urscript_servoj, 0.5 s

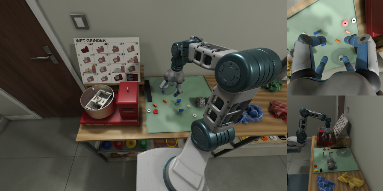R joints 37 -54 4 113 -1 63 -8, 503 -8 217, 0 1 -100, 91 42 0, 80, tips 0 -50 157, 49 0 157, 0 49 157, -49 0 158. Torso joints 589. Base. Camera 15 162 774, 62 0 -79, -1 -100 0
servoj([0.6534, -0.9368, 0.0747, 1.9777, -0.0130, 1.0919, -0.1354])
rq_move(128)
set_thumb([0.000, -0.050, 0.157])
set_index([0.049, 0.000, 0.157])
set_middle([0.000, 0.049, 0.157])
set_ring([-0.049, 0.000, 0.158])
set_torso([0.589])
set_base([0.000, 0.000, 0.0000])

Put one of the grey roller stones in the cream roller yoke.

servoj([0.8759, -0.8246, 0.2453, 1.9799, 0.0014, 0.9165, -0.7136])
rq_move(127)
set_thumb([0.000, -0.049, 0.157])
set_middle([0.000, 0.050, 0.157])
set_ring([-0.049, 0.000, 0.157])
